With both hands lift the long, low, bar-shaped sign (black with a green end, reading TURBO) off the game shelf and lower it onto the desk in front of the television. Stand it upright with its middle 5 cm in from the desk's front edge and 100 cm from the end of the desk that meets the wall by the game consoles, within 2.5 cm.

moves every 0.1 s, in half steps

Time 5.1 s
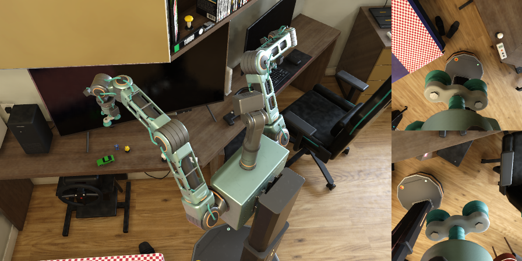C552 R597800592500600501567500575040e561737529 L416771482500600500566500575040e480735433

hold
E508500
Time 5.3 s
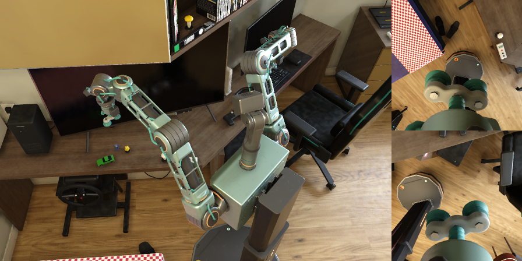C552 R597800592500600501567500574040e561737529 L416771482500600500566500575040e480735433

E526500
E543500
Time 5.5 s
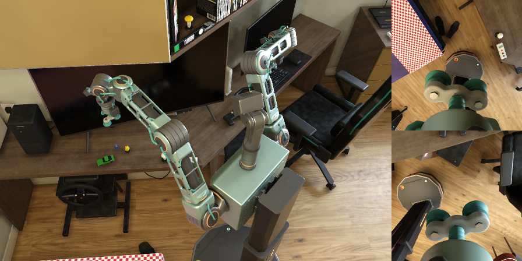C552 R597800592500600501567500575040e561737529 L416771482500600500566500575040e480735433

E545500
hold
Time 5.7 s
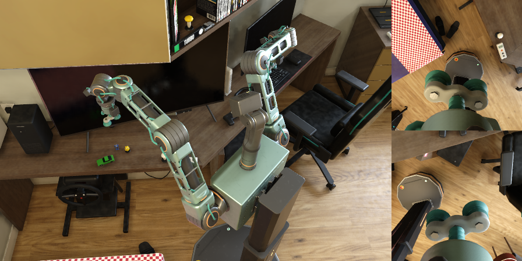C552 R597800592500600501567500575040e561737529 L416771482500600500566500575040e480735433

hold
hold
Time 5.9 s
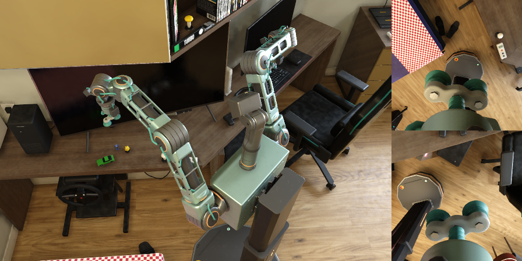C552 R597800592500600501567500575040e561737529 L416771482500600500566500575040e480735433

hold
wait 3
R500496500 L500496500
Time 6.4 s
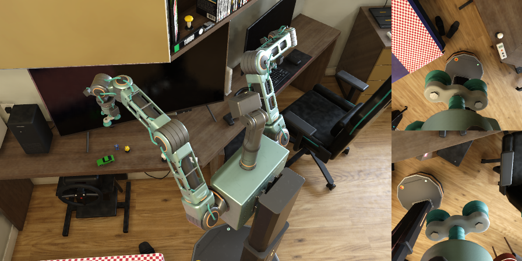C552 R597800592500600501567500575040e561737529 L416771482500600500566500575040e480735433

R500486500e500486500 L500486500e500486500
R500470500e499468502 L500470500e500468500
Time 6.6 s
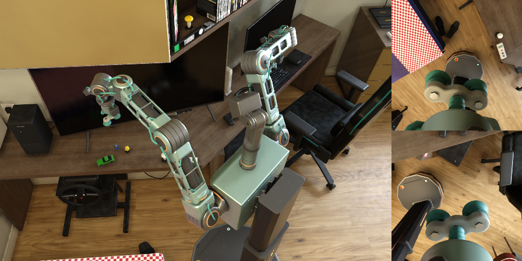C552 R597798592500600500567500575040e561736529 L416769482500600500566500575040e480734434

R501456498e500456500 L501456498e500458500
R501448498e505454496 L501448498e501458503
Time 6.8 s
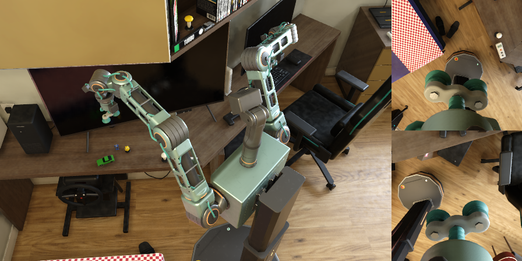C552 R597794592500600500567500575040e562731529 L416765482500600500566500575040e480730434

R501450498e505456496 L501450498e501460503
R500456500e503458499 L498456499e500460500
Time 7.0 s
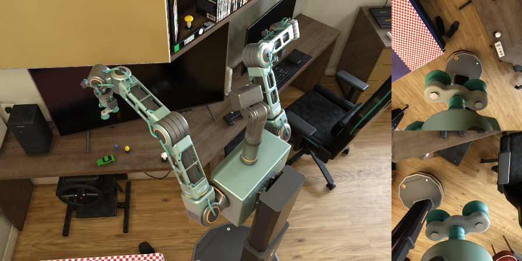C552 R597788592500600501567500575040e562726529 L416759482500600500566500575040e480725434

R500462500e499460502 L498464499e499458497
R500474500e492466507 L500476500e498460495
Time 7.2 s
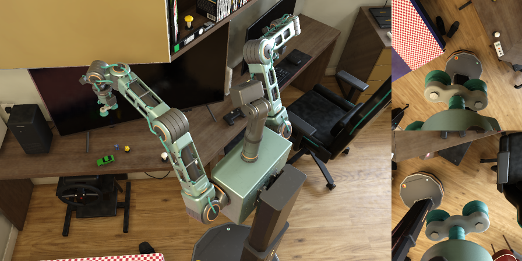C552 R597784592500600501567500575040e562722529 L416755482500600500566500575040e480721434

L500490500
hold
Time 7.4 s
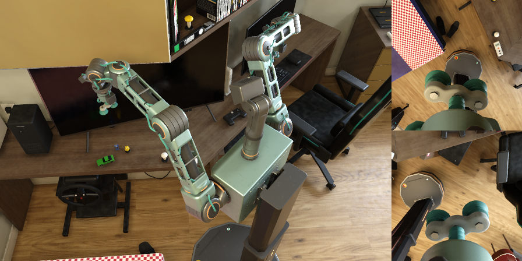C552 R597782592500600501567500574040e561720530 L416753482500600500566500575040e480717433

hold
hold
